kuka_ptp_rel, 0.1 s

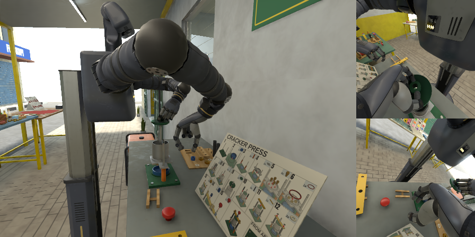R joints 109 69 -123 120 -54 79 77, 319 -265 251, 0 0 -100, -80 61 0, 32, tips 15 23 125, 24 70 125, 7 70 126, -10 40 66, -21 39 59. L joints 86 36 -94 122 125 -64 -24, 251 33 292, -46 17 -87, 33 94 1, 15, tips 17 -25 107, 18 -66 108, 6 -45 63, -10 -42 56, -22 -42 51. Torso joints 849. Base. Camera 162 -871 466, 20 97 -17, 98 -20 1

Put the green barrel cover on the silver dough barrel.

R: GRIP(31.9)
L: PTP_REL {A1 -0.30, A2 -0.02, A3 -0.36, A4 0.04, A5 -0.63, A6 0.24, A7 -0.03}
L: GRIP(0.5)
